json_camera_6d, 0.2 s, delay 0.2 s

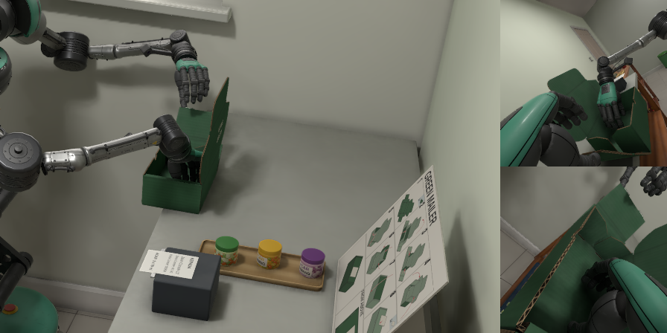R -156 55 1979, 8 90 43, 16 -44 88, 61, tips 13 12 124, 21 89 125, 4 87 125, -13 90 122, -28 90 109. L -163 -166 2134, 6 98 -21, -25 22 94, 51, tips 15 -14 124, 21 -80 125, 4 -80 125, -13 -81 121, -27 -83 109. Base. Camera 975, 11 -89 -45
{"right": {"position": [-0.156, 0.055, 1.979], "rotation": [-0.984, 0.002, 0.178, 0.159, -0.441, 0.883], "gripper": 0.061, "thumb": [0.013, 0.012, 0.124], "index": [0.021, 0.089, 0.125], "middle": [0.004, 0.087, 0.125], "ring": [-0.013, 0.090, 0.122], "little": [-0.028, 0.090, 0.109]}, "left": {"position": [-0.163, -0.166, 2.134], "rotation": [-0.965, 0.005, -0.261, -0.254, 0.217, 0.942], "gripper": 0.051, "thumb": [0.015, -0.014, 0.124], "index": [0.021, -0.080, 0.125], "middle": [0.004, -0.080, 0.125], "ring": [-0.013, -0.081, 0.121], "little": [-0.027, -0.083, 0.109]}, "base": [0.000, 0.000, 0.000]}

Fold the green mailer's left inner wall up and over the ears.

{"right": {"position": [-0.157, 0.067, 1.982], "rotation": [-0.985, -0.004, 0.175, 0.159, -0.432, 0.888], "gripper": 0.067, "thumb": [0.015, 0.007, 0.124], "index": [0.021, 0.087, 0.125], "middle": [0.004, 0.089, 0.125], "ring": [-0.013, 0.090, 0.122], "little": [-0.028, 0.091, 0.109]}, "left": {"position": [-0.152, -0.186, 2.173], "rotation": [-0.924, 0.058, -0.377, -0.346, 0.290, 0.892], "gripper": 0.052, "thumb": [0.015, -0.014, 0.124], "index": [0.021, -0.080, 0.125], "middle": [0.004, -0.080, 0.125], "ring": [-0.012, -0.081, 0.122], "little": [-0.028, -0.083, 0.109]}, "base": [0.000, 0.000, 0.000]}
